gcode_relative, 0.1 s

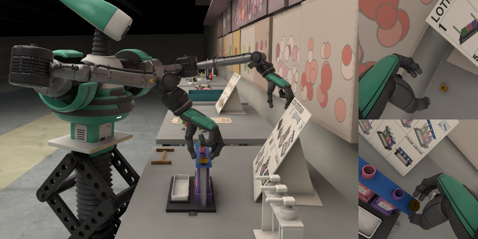R 496 -203 1012, -1 -1 -100, 89 45 -2, 32, tips 15 23 124, 24 70 125, 6 70 125, -10 40 66, -21 39 60. L 581 451 1064, 0 0 -100, -98 22 0, 52, tips 15 -13 124, 24 -80 125, 7 -81 125, -10 -40 66, -22 -39 60. Base. Camera 880 -1198 1297, -41 90 -17, 91 41 -1

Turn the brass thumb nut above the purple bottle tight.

T1 G91 G1 X0.5 Y-0.2 Z-0.1 A0.2 B-0.1 C8.7 S32.2
T2 G91 G1 X0.0 Y0.0 Z0.0 A0.0 B0.0 C0.0 S52.8
